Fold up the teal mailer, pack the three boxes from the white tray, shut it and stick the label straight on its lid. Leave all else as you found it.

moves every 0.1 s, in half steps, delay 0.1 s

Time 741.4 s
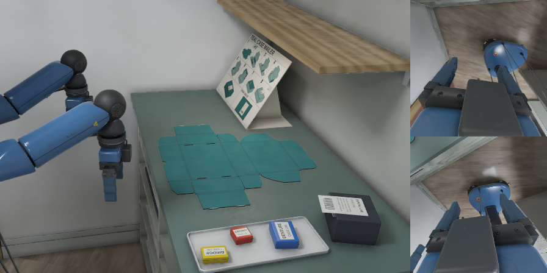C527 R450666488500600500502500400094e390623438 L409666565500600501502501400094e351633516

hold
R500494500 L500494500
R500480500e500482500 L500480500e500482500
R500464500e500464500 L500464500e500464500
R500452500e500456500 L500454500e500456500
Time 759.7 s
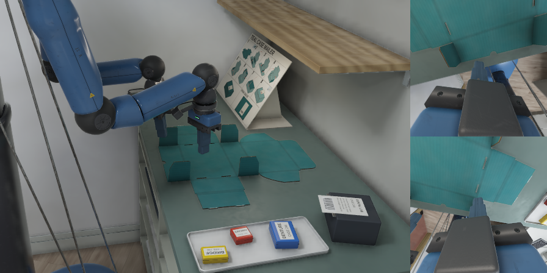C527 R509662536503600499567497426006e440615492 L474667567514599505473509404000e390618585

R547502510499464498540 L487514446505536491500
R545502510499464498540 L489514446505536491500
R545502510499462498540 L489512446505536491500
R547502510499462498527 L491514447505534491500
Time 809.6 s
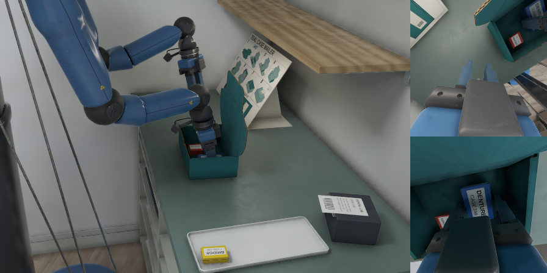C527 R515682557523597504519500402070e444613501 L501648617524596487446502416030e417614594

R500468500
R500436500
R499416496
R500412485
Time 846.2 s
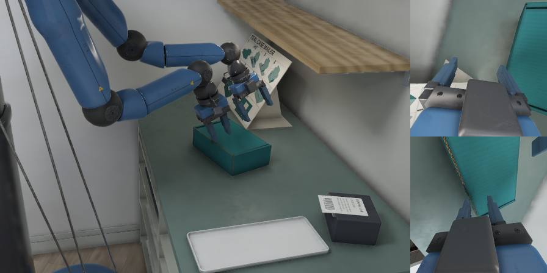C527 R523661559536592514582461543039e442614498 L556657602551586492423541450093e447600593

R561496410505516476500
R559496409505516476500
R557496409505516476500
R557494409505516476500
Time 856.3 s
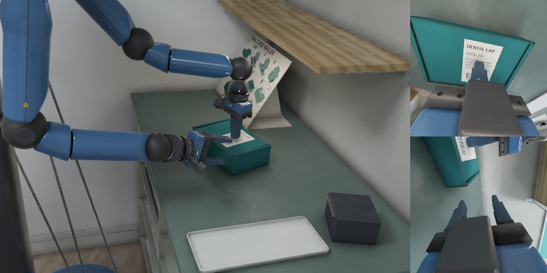C527 R524656529581528552524404515059e405616473 L534668573502600501555500416000e454595579

L498520499
R502502501
L496510499
L494494498
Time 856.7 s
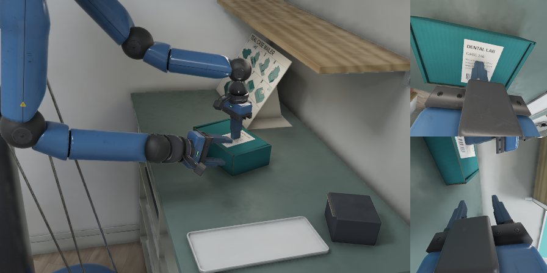C527 R524656528581528552523404515059e404616474 L534668573503600501555499416000e455594579

L477486487
L453486469
L449498470
L471510485
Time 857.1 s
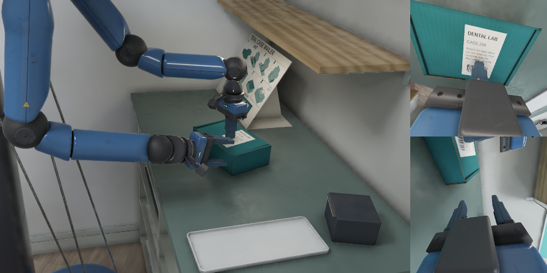C527 R525656528581528552524404515059e404616474 L528666569502600501555500416000e449599578

L493516496
L502520499
L504516499
hold
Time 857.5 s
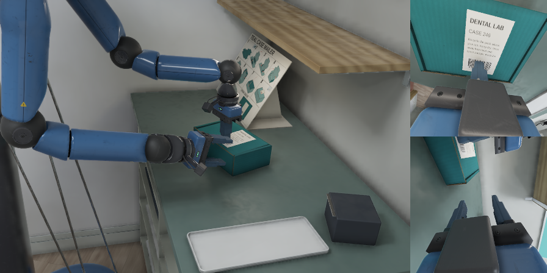C527 R524656528581528552523404515059e404616474 L526668567502600501555500416000e446601577

L497504501
L496490499499500502540
L491472508501500498540
L483456522504500495540
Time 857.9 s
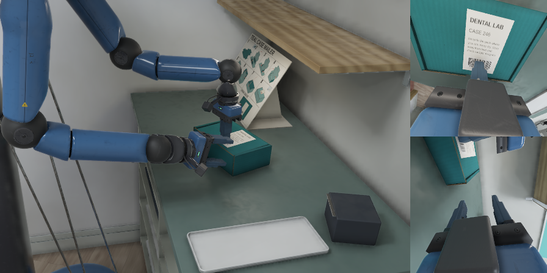C527 R525656528581528552524404515059e404616474 L525666567502600501555500416000e445602577

L466458544504500493540
L451468564505500491540
L444478575507500492529
L442482579506500494500
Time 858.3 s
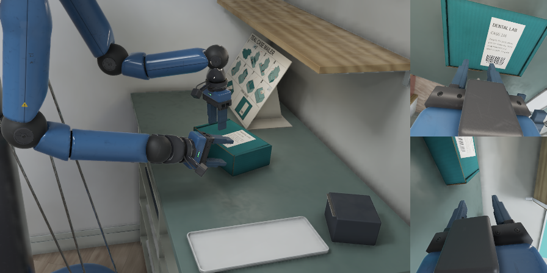C527 R524656528581528552523404515059e404616474 L517658578508600505555499416052e435608580

L444484579506500494500
L447486576506500494500
L452486567507500492500
L460488555507500492500
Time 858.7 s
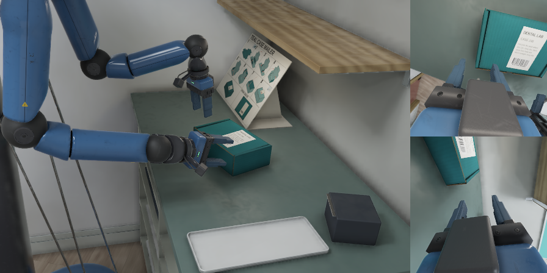C527 R525656528581528552524404515059e404616474 L505655595514599509554500416059e420614585

L472492535504500495500
hold
L499500502
hold
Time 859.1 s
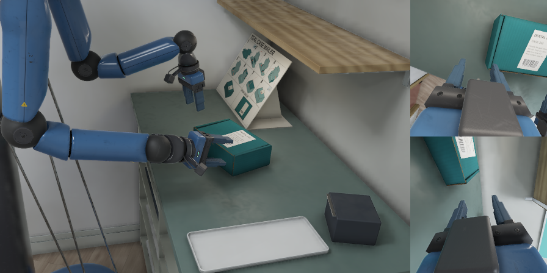C527 R524656528581528552523404515059e404616474 L500653602518598511554499416059e413616586

hold
hold
hold
R498498501 L496498499
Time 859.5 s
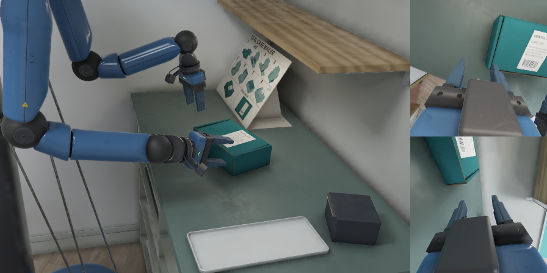C527 R525656528581528552524404515059e404616474 L500653602517598511555500416059e413616586

hold
hold
hold
hold
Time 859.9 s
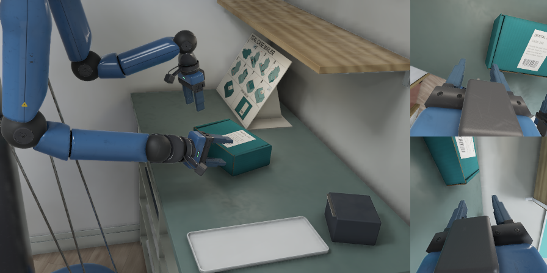C527 R524656528581528552524404515059e404616474 L500653602517598511555500416059e413616586

hold
hold
hold
hold
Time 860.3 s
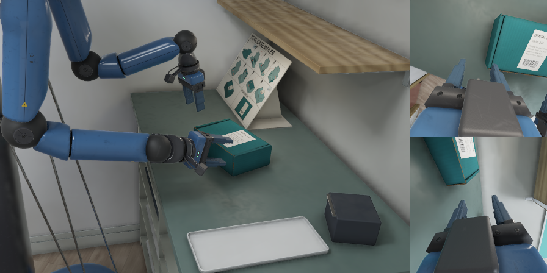C527 R524656528581528552524404515059e404616474 L500653602517598511555500416059e413616586

hold
hold
hold
hold
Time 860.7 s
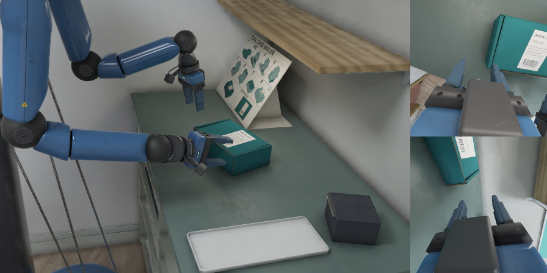C527 R524656528581528552524404515059e404616474 L500653602517598511555500416059e413616586

done
